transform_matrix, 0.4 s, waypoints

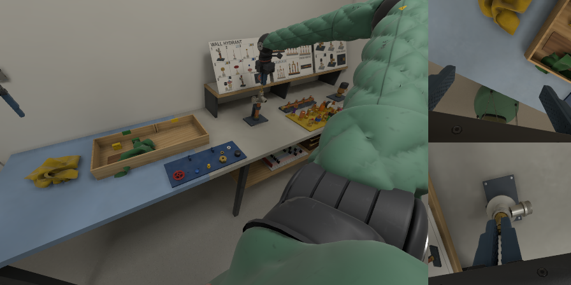R 634 -921 1047, -4 -17 -98, -97 25 0, 6. L 857 158 1147, 0 0 -100, 0 -100 0, 110. Head -42 41. Camera 125 -62 1410, 56 -50 -66, -67 -74 0
right matrix: -0.250 -0.967 -0.045 0.634 -0.953 0.254 -0.168 -0.921 0.174 0.001 -0.985 1.047; gripper: 0.006
left matrix: 1.000 0.000 -0.002 0.857 0.000 -1.000 0.002 0.158 -0.002 -0.002 -1.000 1.147; gripper: 0.110
head: -0.734 0.714

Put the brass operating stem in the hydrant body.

right matrix: -0.249 -0.967 -0.045 0.634 -0.953 0.253 -0.168 -0.920 0.174 0.001 -0.985 1.038; gripper: 0.000
left matrix: 1.000 0.000 -0.001 0.857 0.000 -1.000 0.003 0.159 -0.001 -0.003 -1.000 1.147
